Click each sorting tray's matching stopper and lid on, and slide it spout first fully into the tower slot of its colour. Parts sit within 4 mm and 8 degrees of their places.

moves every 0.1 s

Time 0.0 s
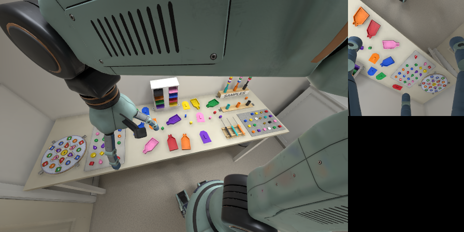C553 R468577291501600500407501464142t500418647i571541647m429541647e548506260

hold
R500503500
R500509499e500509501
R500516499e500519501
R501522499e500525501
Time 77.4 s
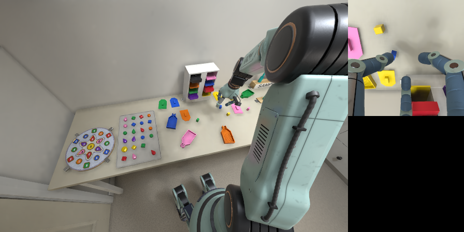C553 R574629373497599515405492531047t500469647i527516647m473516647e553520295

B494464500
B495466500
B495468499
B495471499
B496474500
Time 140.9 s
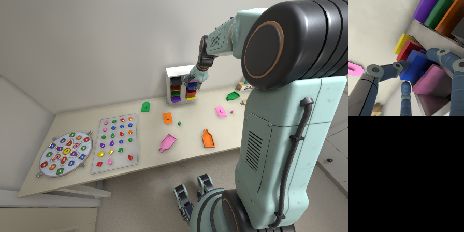C553 R531610388490596526480473594048t500495645i539523647m461523646e542518291

R500503502509500502500
Rt500501500
R500501500502501500500
R501501497
R502501492500500500500
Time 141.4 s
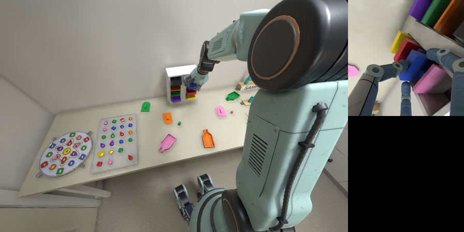C553 R531611388489593534481464591048t500495645i539523647m461523646e542516288

R504500484
R505499479
R504500481
R503500488
R502500495
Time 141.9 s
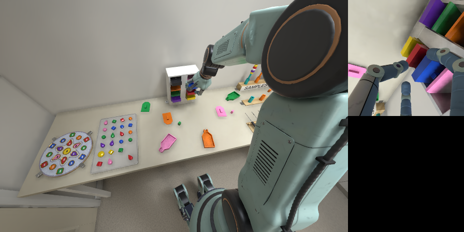C553 R533611379489593534481464591047t500496645i539523647m461523646e543513281

hold
hold
hold
R504502500499502501500t500474502i487493500m512493500
R510504499498505501500t500473502
R519508498496509502500
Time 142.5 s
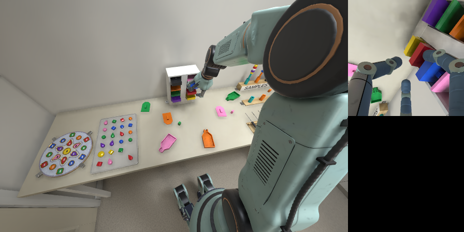C553 R535612379489594533484466593048t500478647i531518647m468518647e543513282

R527511498493513503500m505497500
R538516497491518503500
R546520496490523503500
R550521496489525502500
R553522496488526502500
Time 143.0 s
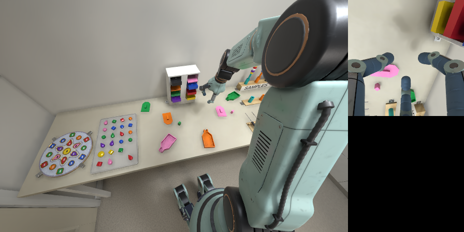C553 R556621376493598520520482596046t500469647i527516647m473516647e548516290

R553523496489527501500
R553523496489527499500
R551522495490524498500
R550521495492522498500
R543519496495515498500
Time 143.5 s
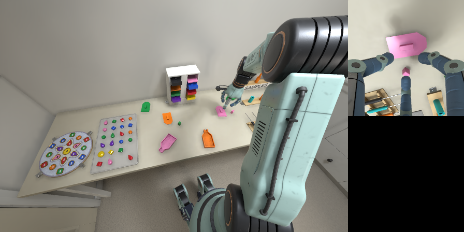C553 R585633373498600503563499578046t500469647i527516647m473516647e559525302

R535517497497509499500
R525513498498505499500
R515507499
R507503499
hold
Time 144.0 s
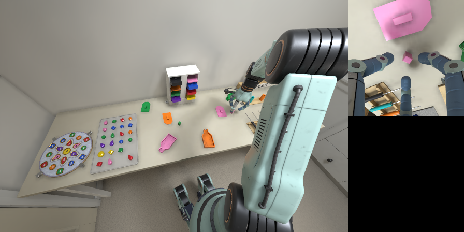C553 R597639372500600500569501572046t500469647i527516647m473516647e565530307

hold
hold
hold
R500504499t500507500i494496500m505497500
R500508499t500513500i489493500m511494500
R500512499t500513500i489493500m511494500
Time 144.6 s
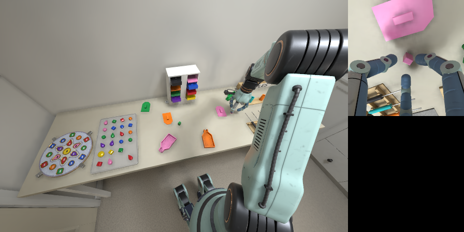C553 R597641372500600500569500572031t500478647i520512647m479512647e565530307

R500514499i490494500m511494500
R500512500t500506499i494497499m505497499
R500508500t500502499i498499499m501499499
R500505500t500505498i494497497m505497497
Rt500507497i491495495m509495496
